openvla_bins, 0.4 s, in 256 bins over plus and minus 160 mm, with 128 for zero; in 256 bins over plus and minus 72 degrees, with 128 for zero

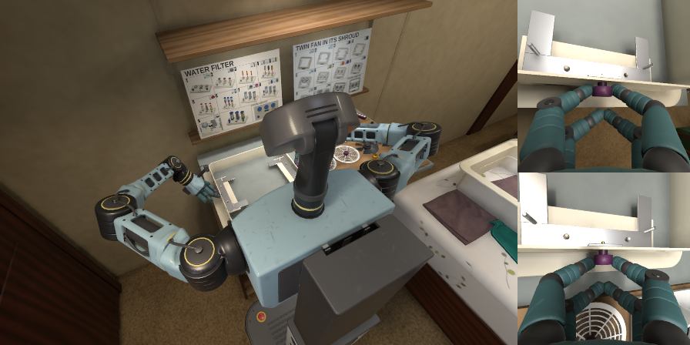R 195 -40 1115, -40 56 72, -39 -82 42, 19, tips 18 -18 130, 19 17 131, -19 6 127, -19 -6 127. L -188 103 1013, 62 56 56, 38 41 -83, 19, tips 19 15 130, 19 -20 131, -19 -6 127, -19 6 127. Base. Camera 828, -6 -69 -72

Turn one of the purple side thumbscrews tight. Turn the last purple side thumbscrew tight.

129 129 129 73 147 113 9 128 128 128 128 128 128 128 128 128 128 128 128 126 126 130 183 108 143 9 128 129 129 128 126 129 128 126 129 128 130 129 128 128 128
